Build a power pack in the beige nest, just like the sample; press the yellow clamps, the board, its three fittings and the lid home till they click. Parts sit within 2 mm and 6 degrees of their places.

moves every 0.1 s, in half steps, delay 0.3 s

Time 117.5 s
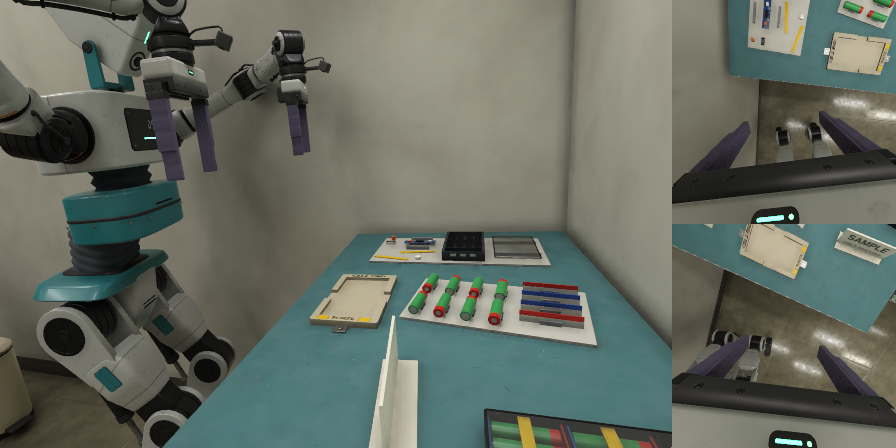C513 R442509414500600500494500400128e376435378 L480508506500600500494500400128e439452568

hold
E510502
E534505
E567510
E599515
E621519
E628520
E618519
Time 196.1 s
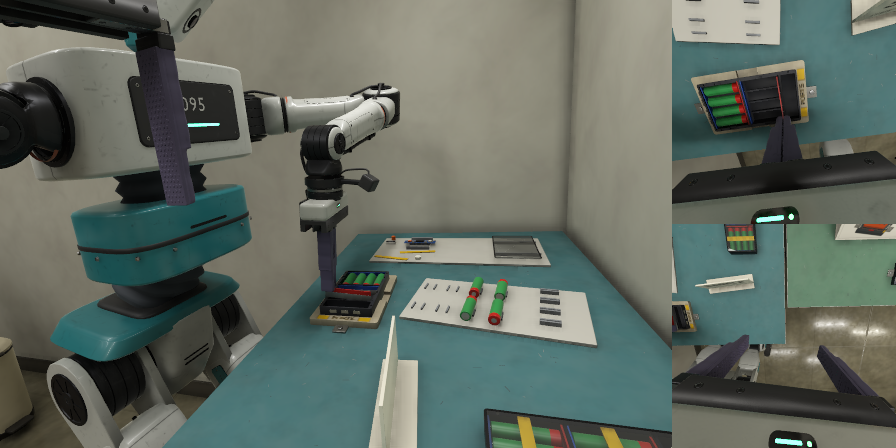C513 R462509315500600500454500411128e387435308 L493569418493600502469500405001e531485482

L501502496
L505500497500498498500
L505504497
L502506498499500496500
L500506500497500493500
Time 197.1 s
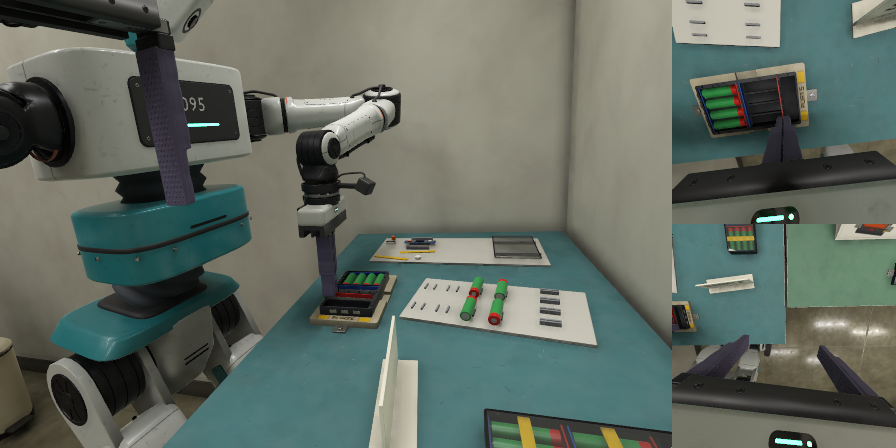C513 R462509315500600500454500411128e387435308 L493571418498600501470500405001e531486480

L500510500
L500506500500500500500e500498498
Le500492500
hold
hold
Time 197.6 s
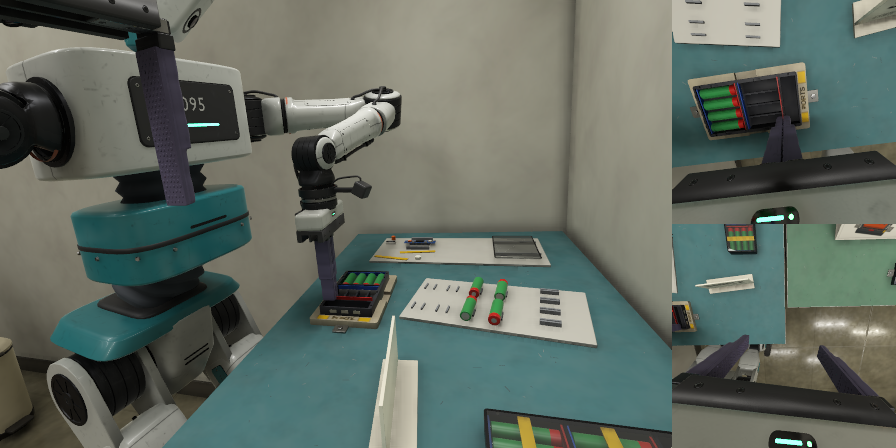C513 R462509315500600500454500411128e387435308 L493573418500600500470500405001e531487480

hold
L500500500500500500513
hold
hold
hold
L500498500
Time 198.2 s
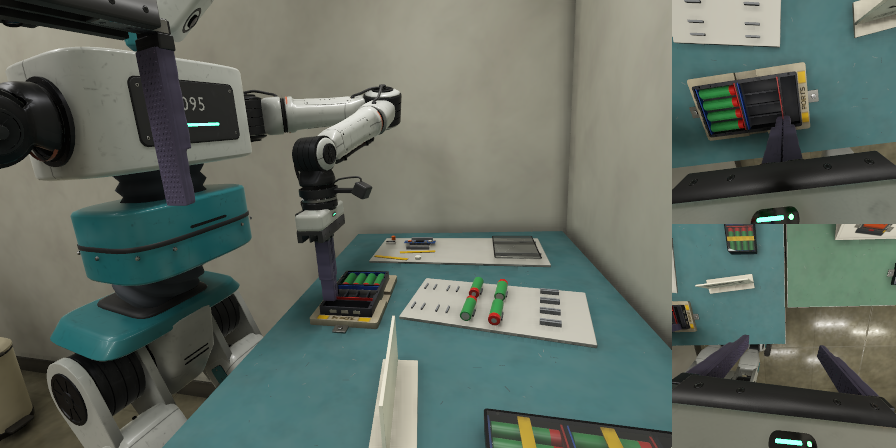C513 R462509315500600500454500411128e387435308 L493573418500600500469500405001e531486480

L500486500
L506472501500498500500
L530464502500486500500
L559460502500470500500
L589468505500456500500
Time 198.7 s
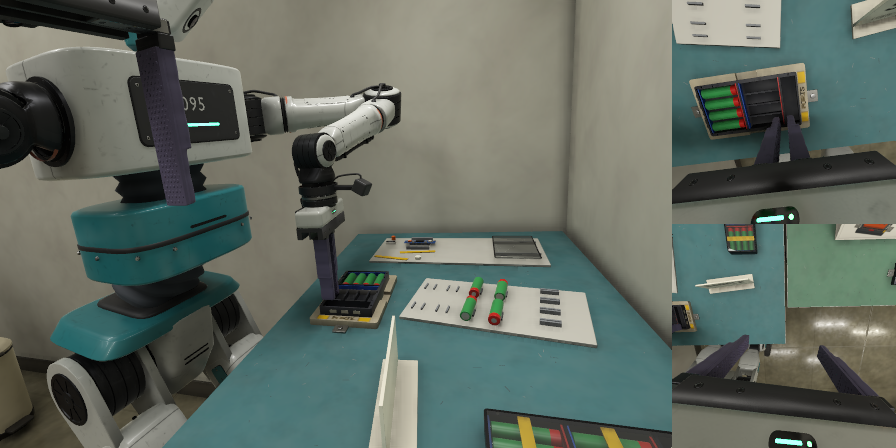C513 R462509315500600500454500411128e387435308 L493571418500600500470500405014e531485480

L607480507500446500517
L615490506500442500500
L617496507500442500500
L617502507500442500500
L617508507500442498500e500500502
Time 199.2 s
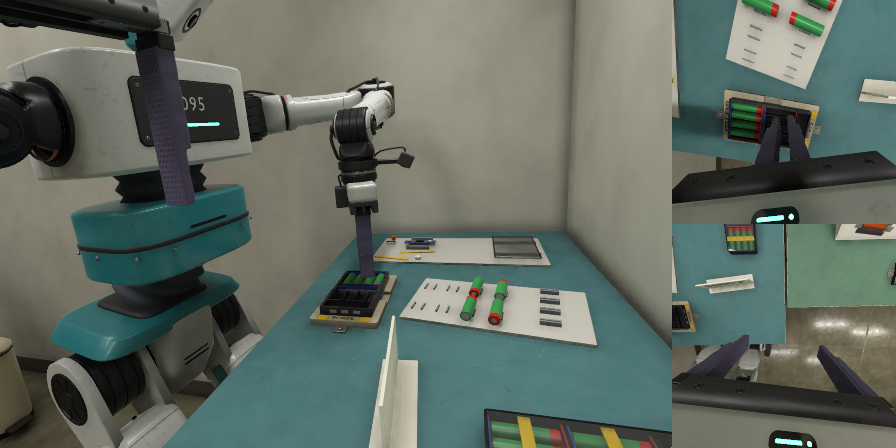C513 R462509315500600500454500411128e387435308 L515563419500600500506500400014e530481491

L617512507500440498500e502498490
L615516506500440498500
L601522505500442498500
L581526503500444498500
L555524502501454496500
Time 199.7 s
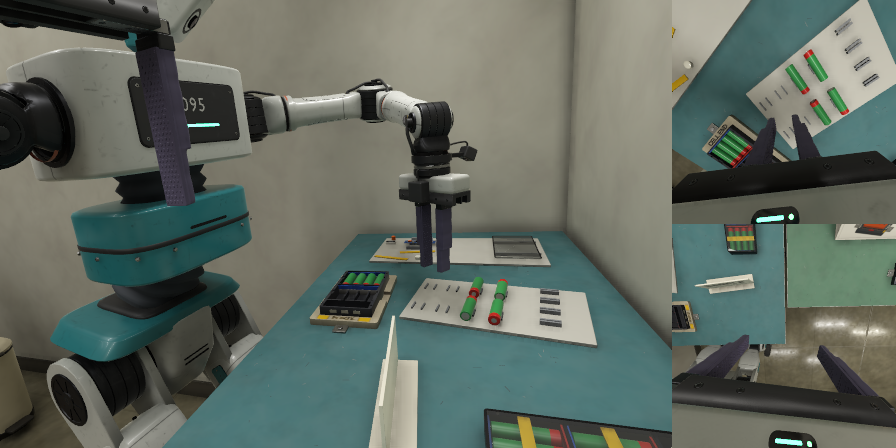C513 R462509315500600500454500411128e387435308 L547564421499600500559501419031e529481493

L531522500501468496500
L515516499498482498500
L504510499
L502506498500498498500
hold
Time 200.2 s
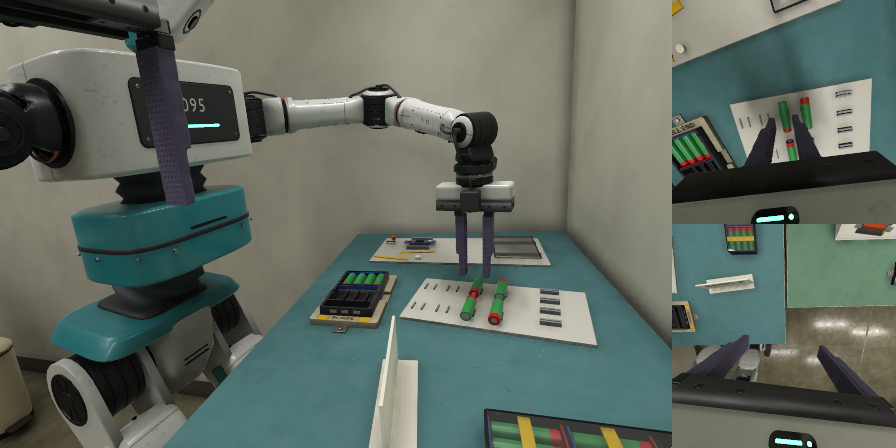C513 R462509315500600500454500411128e387435308 L563571423499600500587501451031e530485488

hold
hold
L498510502
L498518500
L498522500
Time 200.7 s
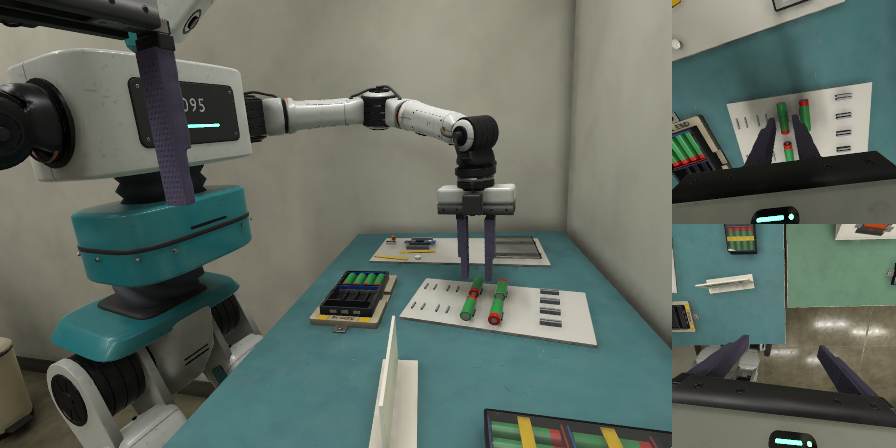C513 R462509315500600500454500411128e387435308 L564572422500600500588500452031e530486487

L500518500
L500512500
L500506500500500500481
hold
hold
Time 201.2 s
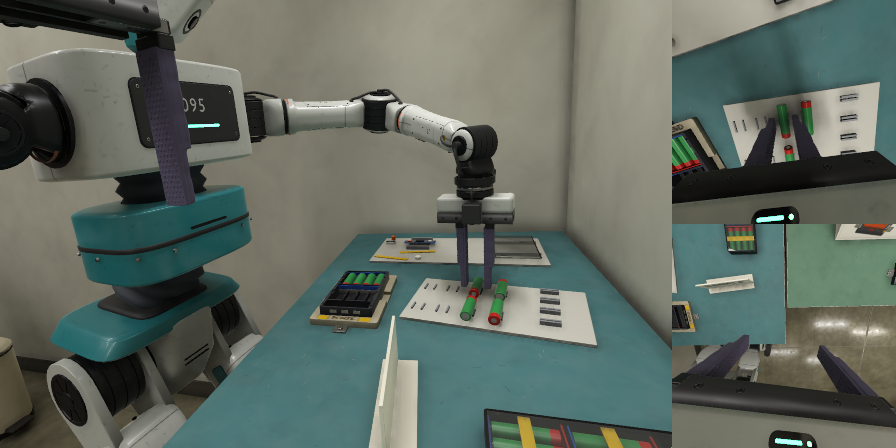C513 R462509315500600500454500411128e387435308 L564576422500600500588500452031e530488487

hold
hold
hold
L500496500
L500476500
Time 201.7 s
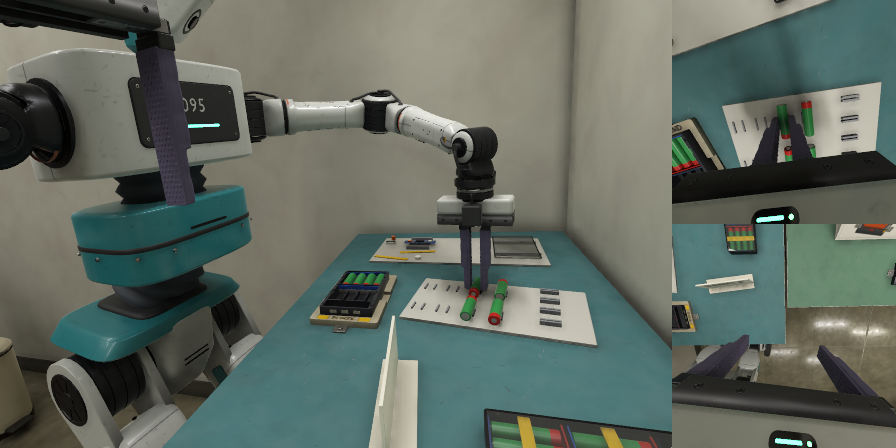C513 R462509315500600500454500411128e387435308 L563576422500600500588500452017e530488487

L496452499
L469444501500498500500
L436448503500494502500
L405462504500492502500
L385474504500492502500
L376486504502492502500e493484523
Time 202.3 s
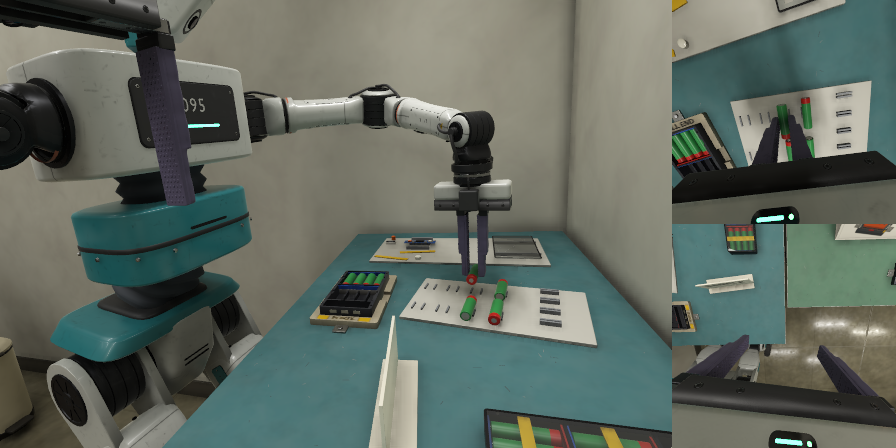C513 R462509315500600500454500411128e387435308 L561568422501600500588499453017e530484489

L372494505502490502500
L372502505502490502500
L376510506502490502500
L391518503500490502500
L409524503500492502500
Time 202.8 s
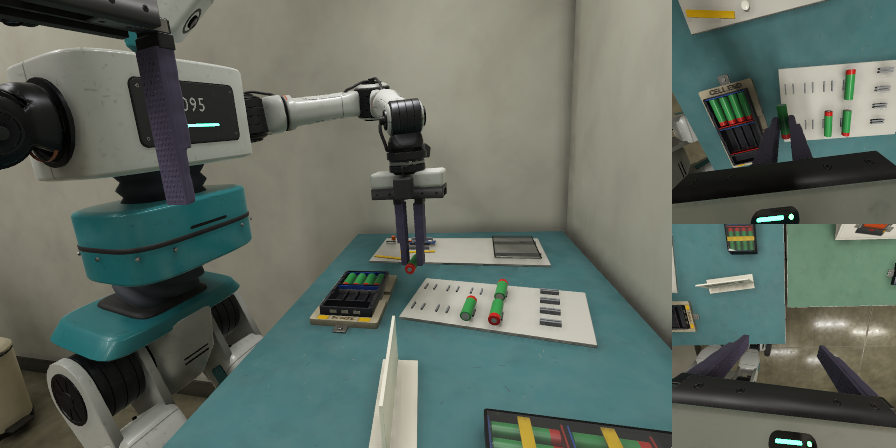C513 R462509315500600500454500411128e387435308 L530561423501600500592499460017e528480497

L438524503500494502500
L465524501500494502500e504506482
L484516501e502504492
L494510501e500504498
hold
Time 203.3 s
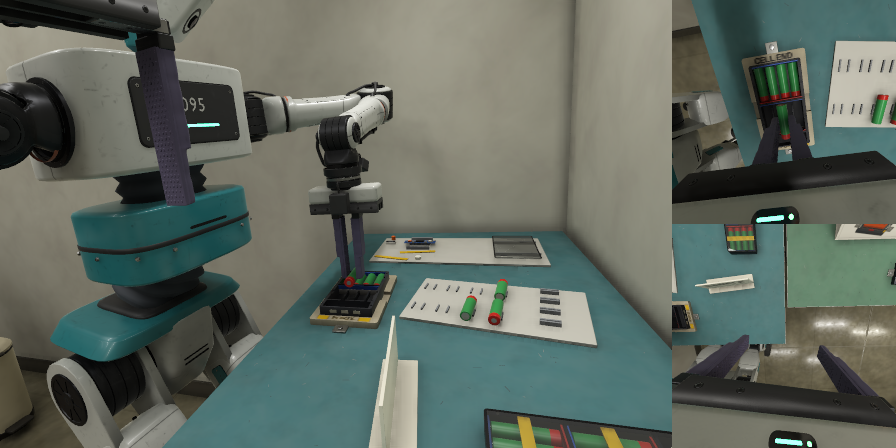C513 R462509315500600500454500411128e387435308 L504566424501600500595499468017e529483493

hold
L500500500
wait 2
L500510500502500500500
L500520498502502498500
L500524498
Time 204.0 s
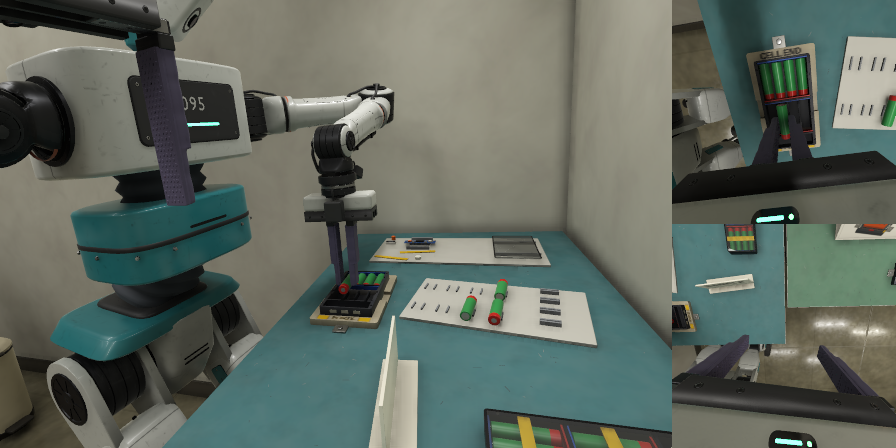C513 R462509315500600500454500411128e387435308 L502569424500600500595500469017e529484492

L500522500500500500500
L500518500
L500512500
L500508500
L500506500500500500510
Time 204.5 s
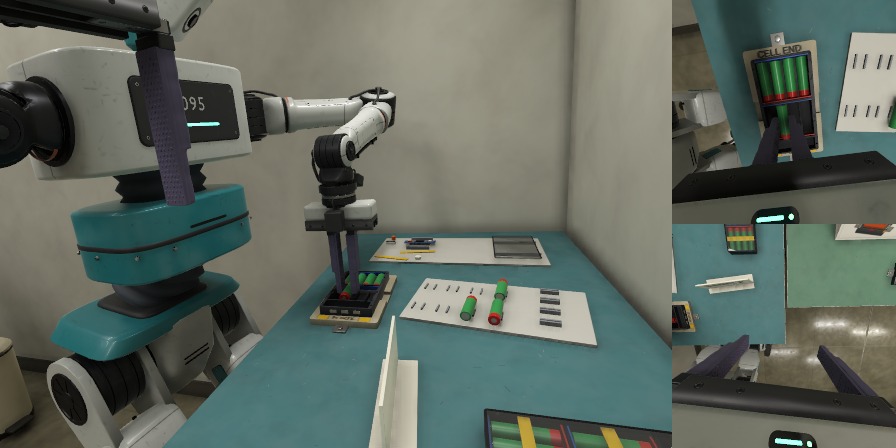C513 R462509315500600500454500411128e387435308 L502574424500600501595500468017e530486491

L500502500500500500505
hold
hold
hold
hold
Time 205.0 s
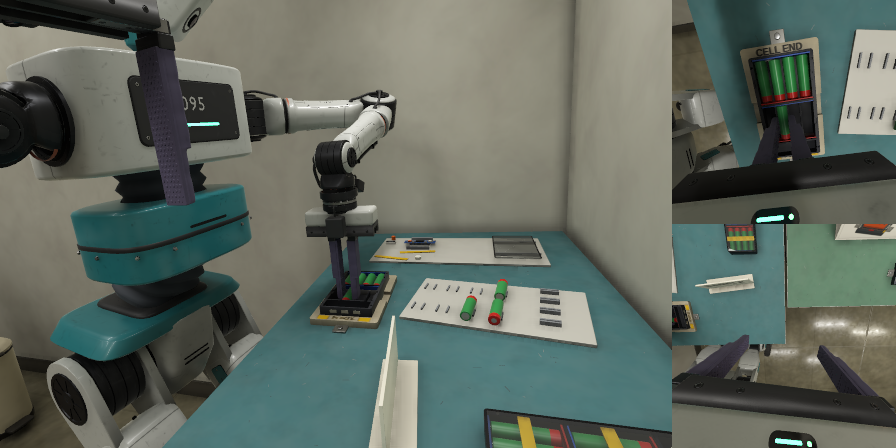C513 R462509315500600500454500411128e387435308 L502576424500600501595500469017e530488490

hold
hold
L500480500
L504462499
L525454489500502500500
L550456478500504500500
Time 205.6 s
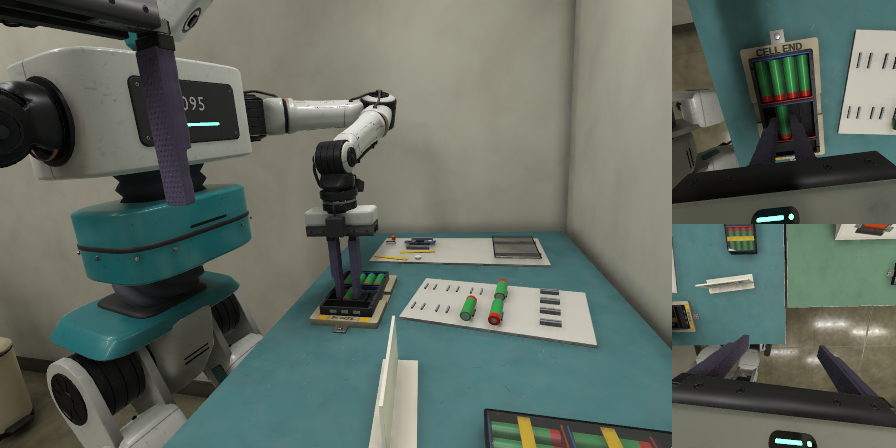C513 R462509315500600500454500411128e387435308 L502576424500600501595500468022e530488490

L577466465500506500500
L593480457500506500509
L600488454500506500500e505488468
L600494454500508500500
L602498454500508500500
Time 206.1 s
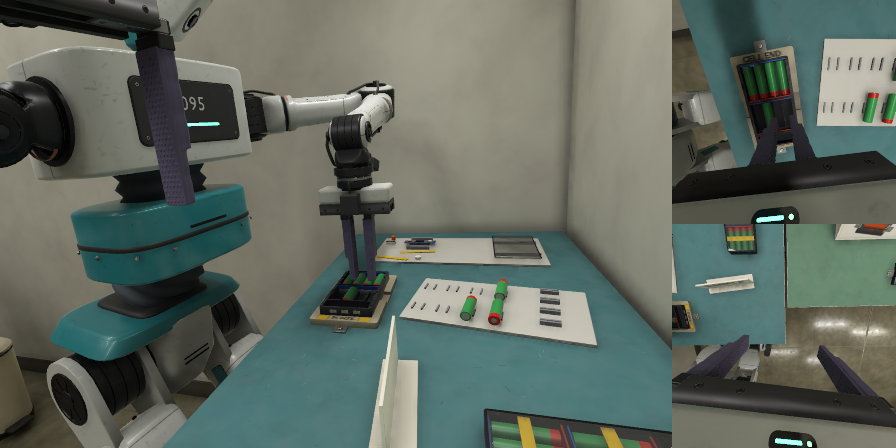C513 R462509315500600500454500411128e387435308 L512565420500600500594500466022e530482491

L602504454498508498500
L600510454498508498500
L598516456498506498500
L586522461498506498500
L570526468498508498500
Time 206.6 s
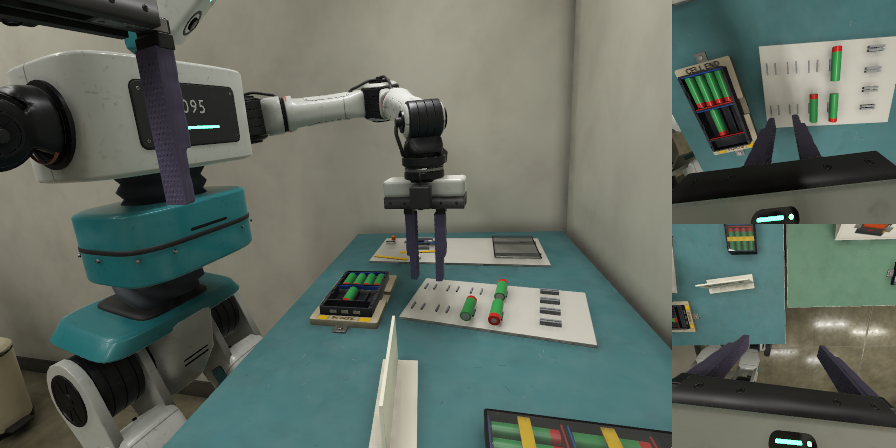C513 R462509315500600500454500411128e387436308 L540564407499600501591501459031e531482480

L550526478498506498500
L527524487498504498500
L513516495
L504510499
hold
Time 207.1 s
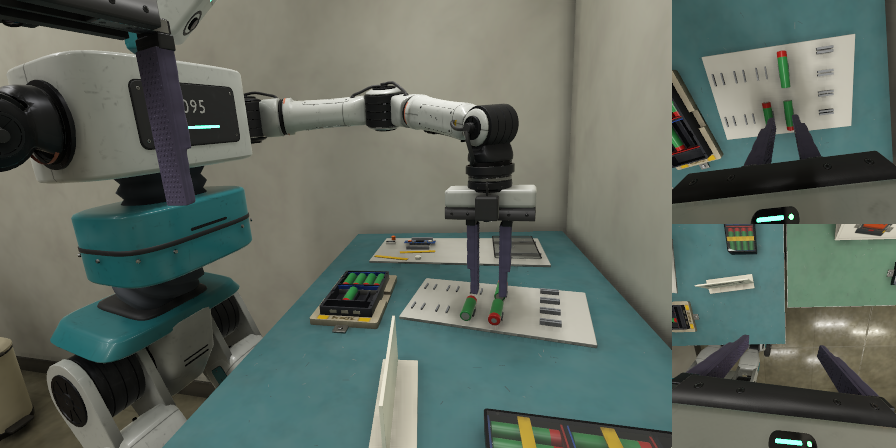C513 R462509315500600500454500411128e387436308 L561569398499600500589501454031e531487465

L500504500
hold
L500500500
hold
hold
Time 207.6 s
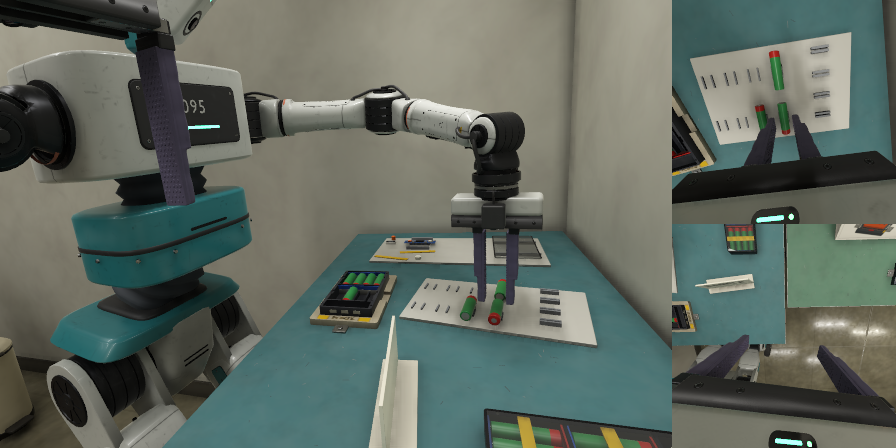C513 R462509315500600500454500411128e387436308 L563572397500600500588500453031e531489464

L500510498
L500518498
L498522500
L498518500
L500512500
L500506500500502500480
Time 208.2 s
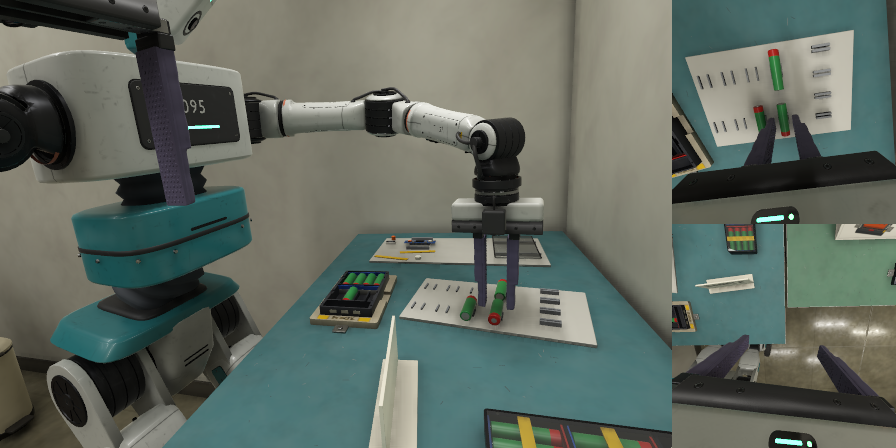C513 R462509315500600500454500411128e387436308 L563574397500600500588500453031e531490463

hold
hold
hold
hold
hold
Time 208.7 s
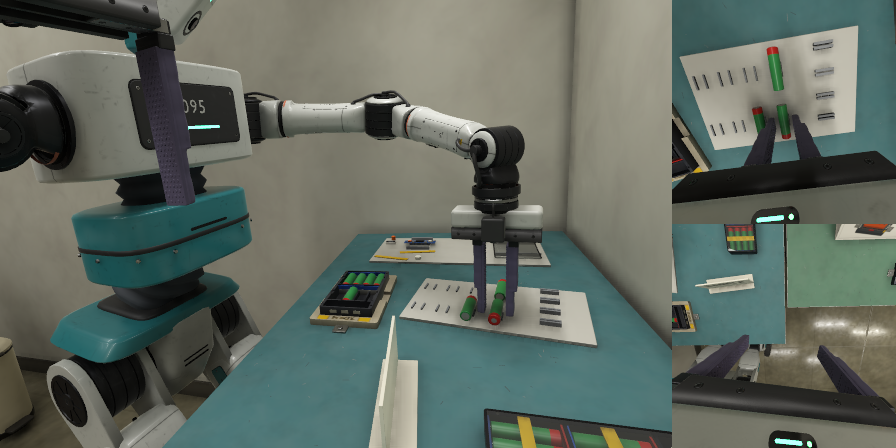C513 R462509315500600500454500411128e387436308 L562577397500600500588500452031e530491463

L502496500
L500474500
L496452501
L473446513500498500500e506460528
L445452525502496500500e504458546
L418464538502494500500e503470562
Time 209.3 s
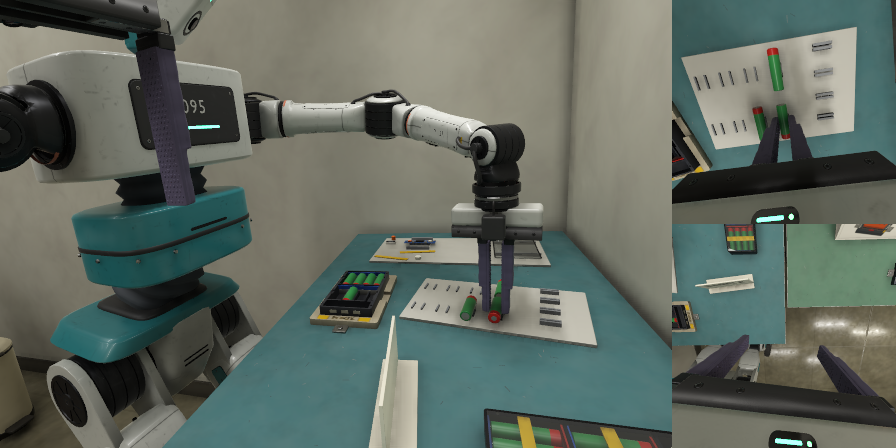C513 R462509315500600500454500411128e387436308 L563574397500600500588500452017e531490463

L399476544500492502500
L391486548502492502500
L389492550502492502500
L389498552502492502500
L389502552502492502500
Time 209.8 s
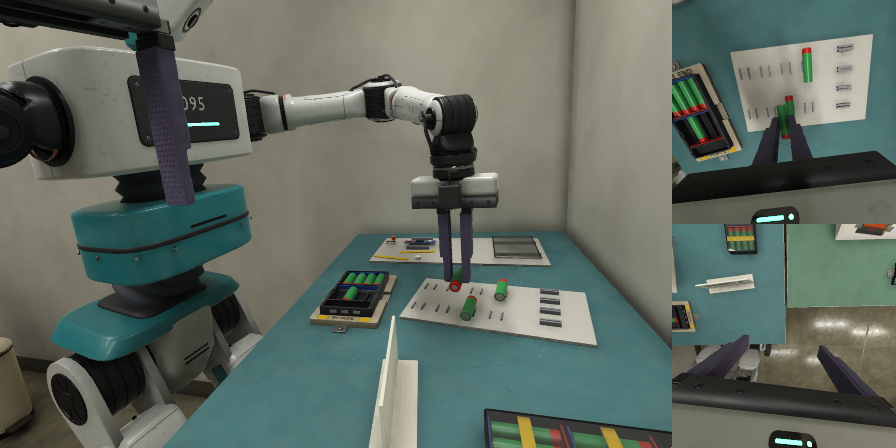C513 R462509315500600500454500411128e387435308 L546563404501600499590499456017e531482477

L389506550502492502500e494496527
L391512548502492502500
L407518541502494502500
L423522535502494502500
L448522524502494502500
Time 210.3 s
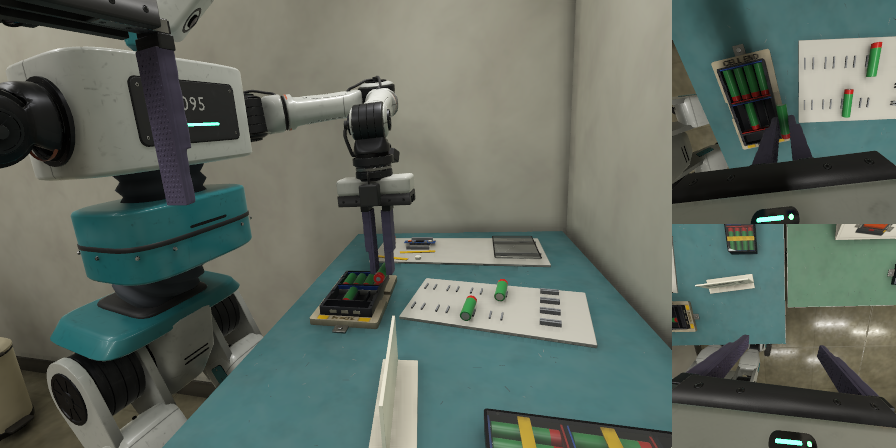C513 R462509315500600500454500411128e387435308 L516562418501600500593499463017e530480490

L468522514500496502500
L484516507500498502500
L493510503
hold
hold
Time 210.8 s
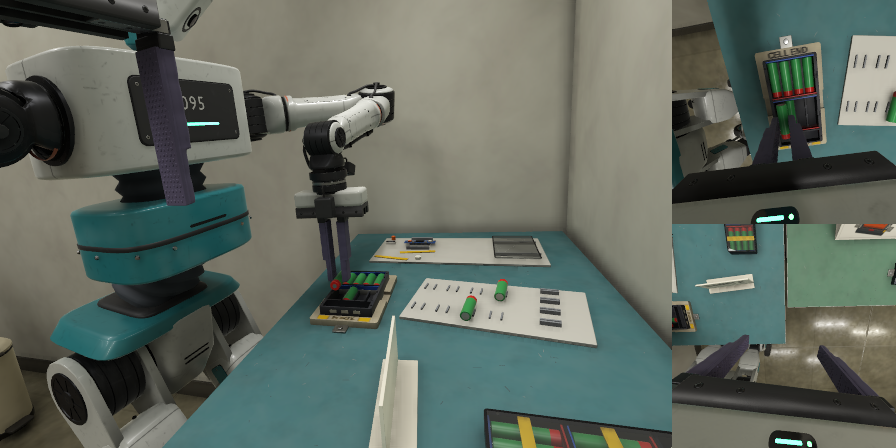C513 R462509315500600500454500411128e387435308 L498568425500600500595500468017e529484492

hold
L500508500
L498516500
L498518500500498500500
L500514500
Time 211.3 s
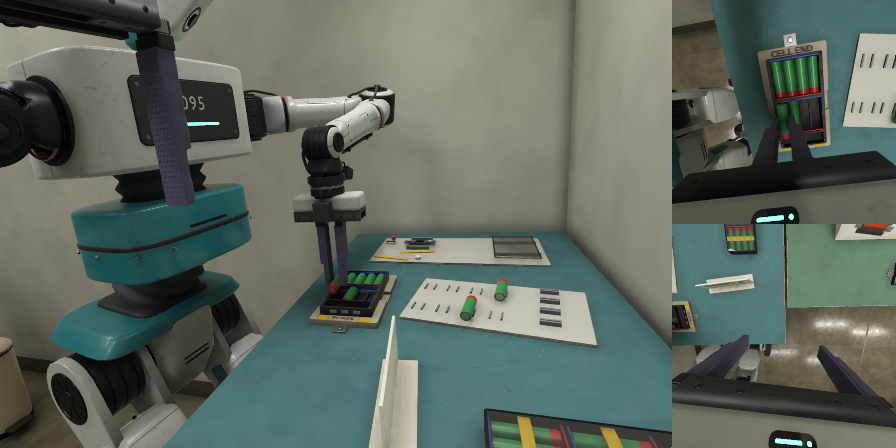C513 R462509315500600500454500411128e387435308 L497569426500600500595500468017e529485492

L500508500
L500506500500500500510
L500504500500500500505
hold
hold
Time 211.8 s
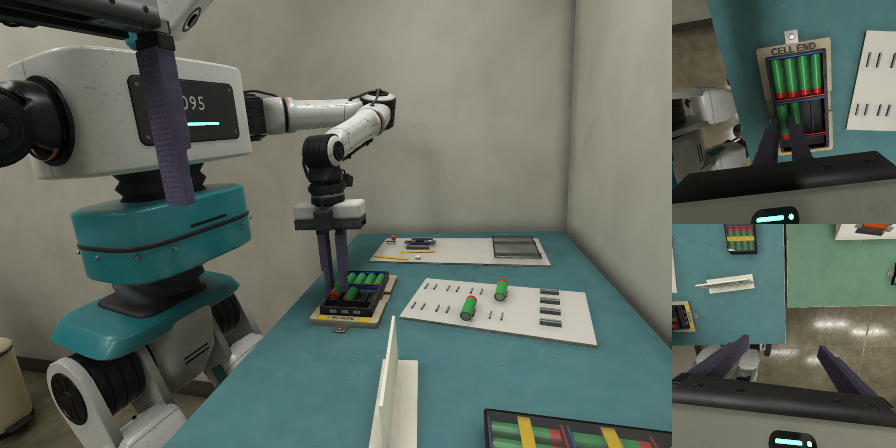C513 R462509315500600500454500411128e387435308 L496573426500600500595500469017e529487491

hold
hold
hold
hold
hold
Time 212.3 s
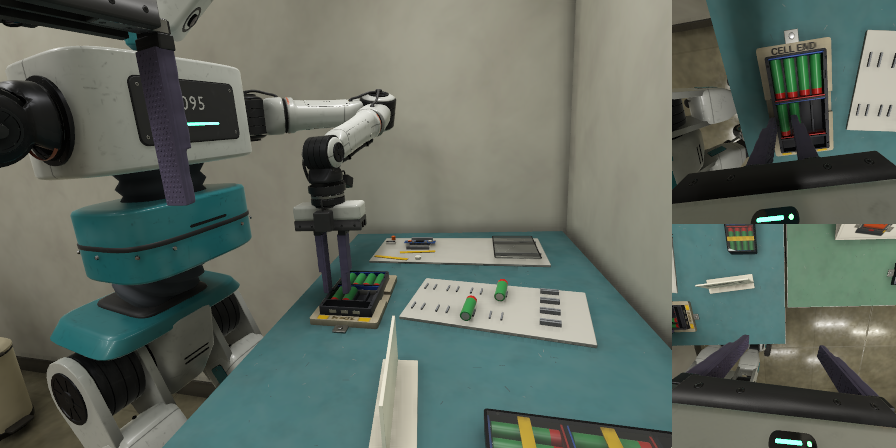C513 R462509315500600500454500411128e387435308 L496573426500600500595500469027e529487491

hold
L500486500
L502472498500496500500e502478500
L518464492500474500500
L536462483500446500500
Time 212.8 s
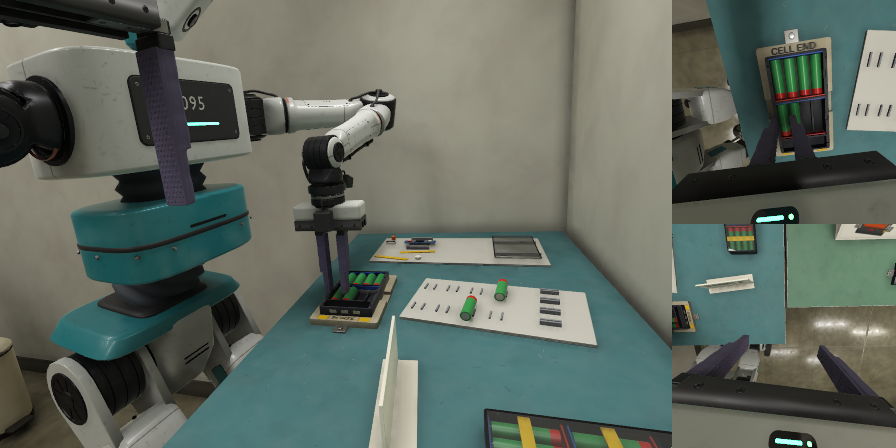C513 R462509315500600500454500411128e387435308 L496573426500600500595500469022e529487491

L558470476500418500500
L574480471500400500509
L581488468500392500500e501492486
L581494466500392500500
L581498464500392498500
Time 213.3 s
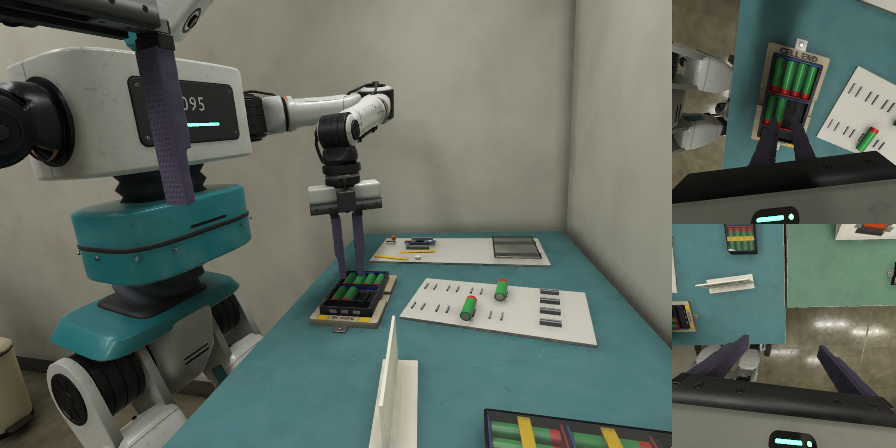C513 R462509315500600500454500411128e387435308 L506564422500600500599500517022e529483492

L581502466500392498500
L581504466500392498500
L581508466500392498500e505504466
L581514466500392498500e504504462
L581518468498392498500e505508460
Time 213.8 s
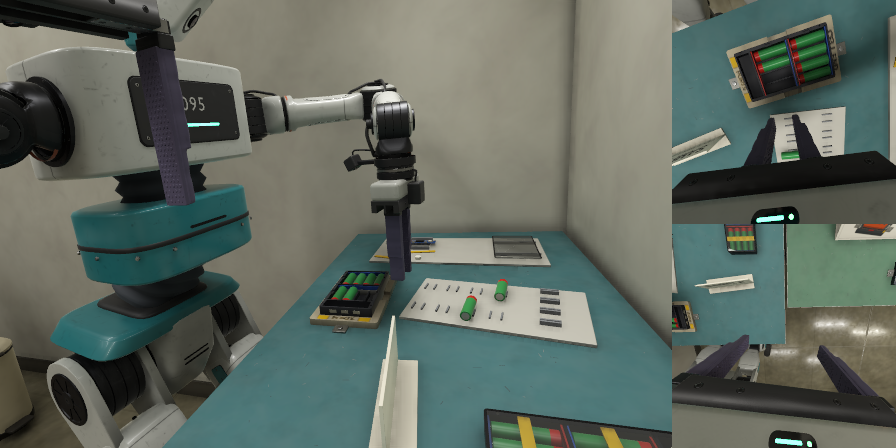C513 R462509315500600500454500411128e387435308 L529563412500600500535500594031e530483487

L569522472498392498500
L556524477500396498500
L536524485500416498500
L518520492500440498500
L507514495498464498500
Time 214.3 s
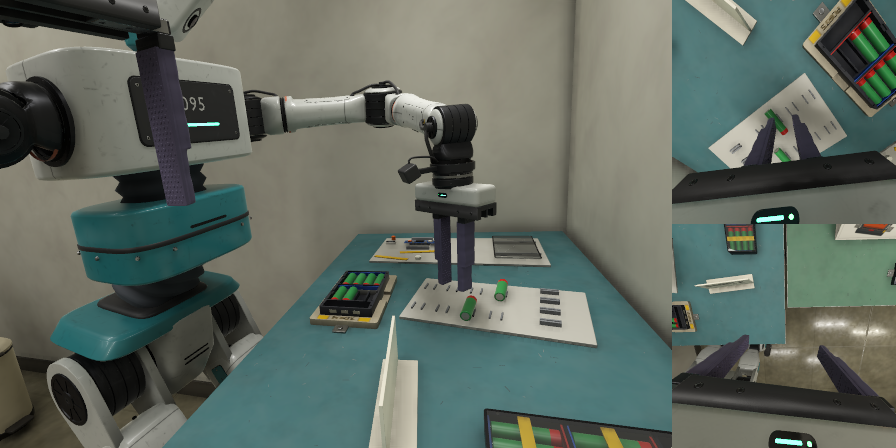C513 R462509315500600500454500411128e387435308 L549567404499600500438499578031e531485477

L502508498498484498500
L502504500
hold
hold
hold
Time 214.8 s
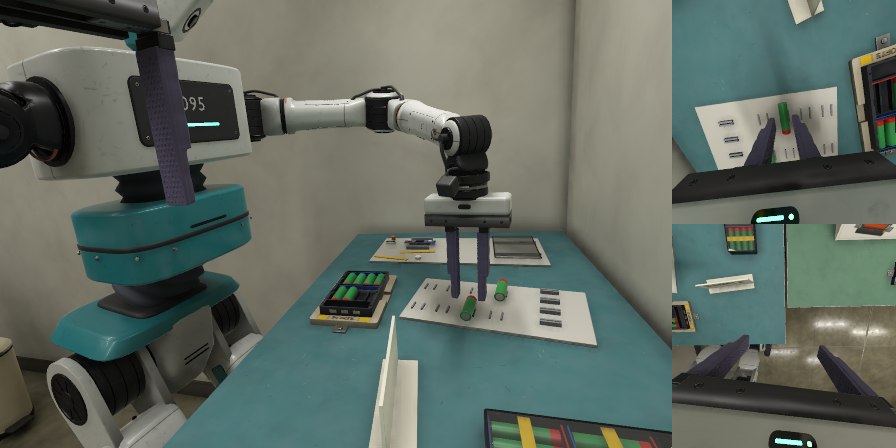C513 R462509315500600500454500411128e387435308 L553571403500600500412500547031e531488473

L500508500
L500518502
L500522502
L500518502
L500512500
L500506500500500500480
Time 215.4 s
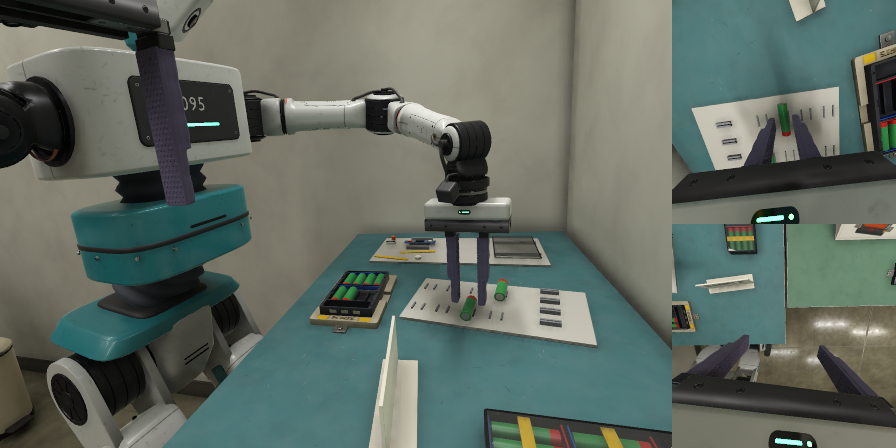C513 R462509315500600500454500411128e387435308 L553574403500600500412500547031e531489473

hold
hold
hold
hold
hold
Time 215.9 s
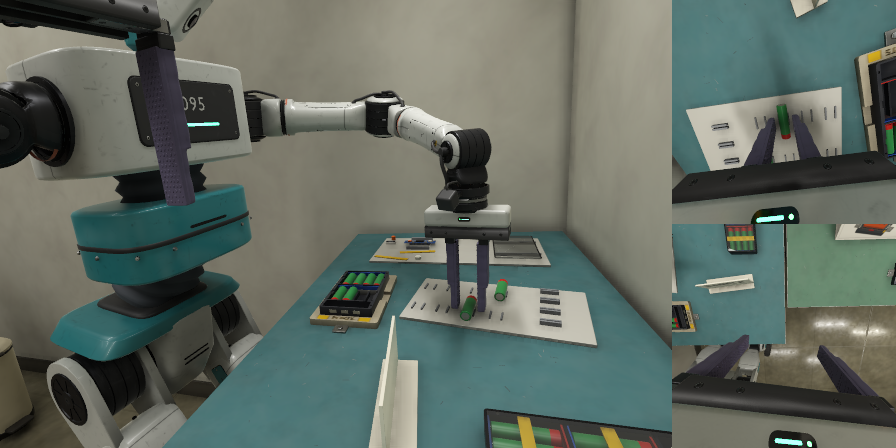C513 R462509315500600500454500411128e387435308 L553576403500600500412500547031e531490473

L500496500
L500474500
L498452500500506500500
L487448505500528500500
L471458512502554500500
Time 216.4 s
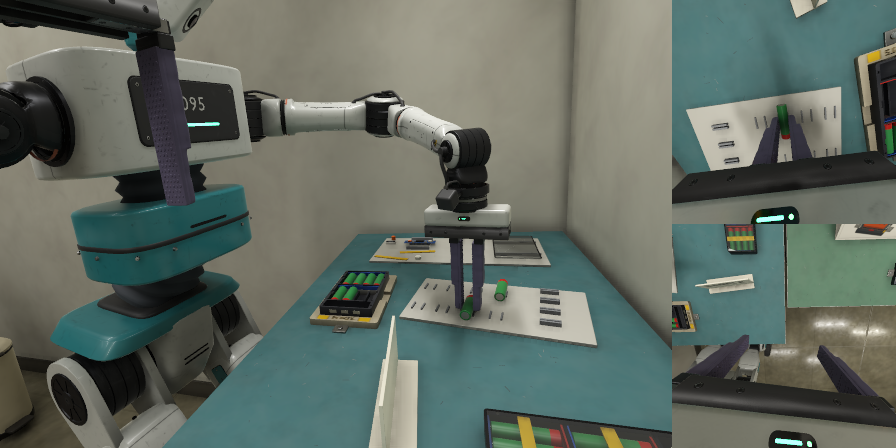C513 R462509315500600500454500411128e387435308 L553576403500600500412500547017e531490473

L455468519502582500500
Re502500500 L442474524500600500500e498480536
L434482529500606502500e497484540
L432488530502608502500e494488536
Re500504502 L432496530502608502500
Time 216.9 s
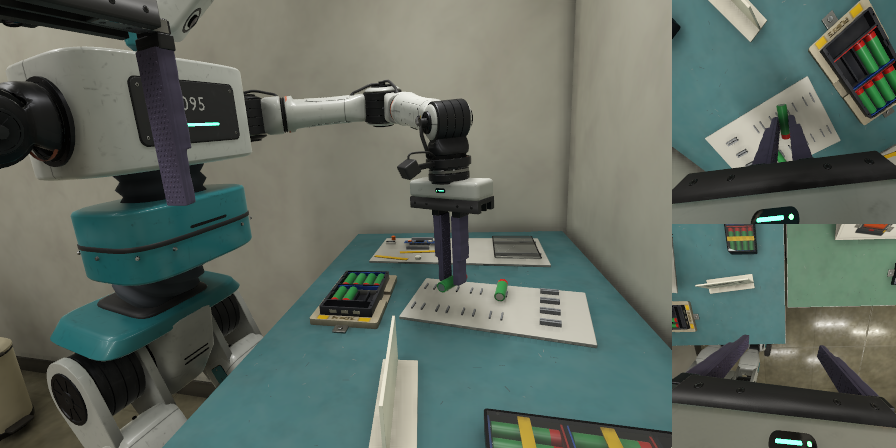C513 R462509315500600500454500411128e387435308 L546564406501600500445500583017e531485478

L432498530502608502500
L432498528500608502500
L430506530502608500500
L432508528502608500500
L435514527502608502500
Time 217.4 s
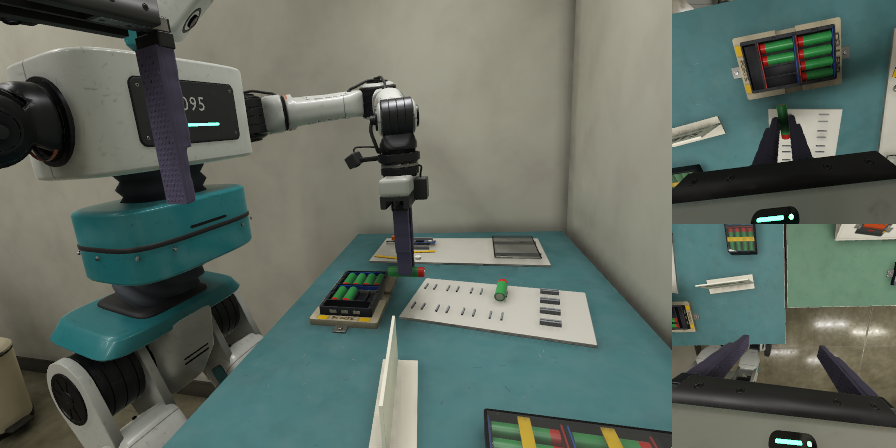C513 R462509315500600500454500411128e387435308 L527562414500600500543500590017e530481487

L444520525502608502500
L457522519500604502500e498506508
L471520512500586502500e500500502
L486518507500562500500
L494512501500534500500
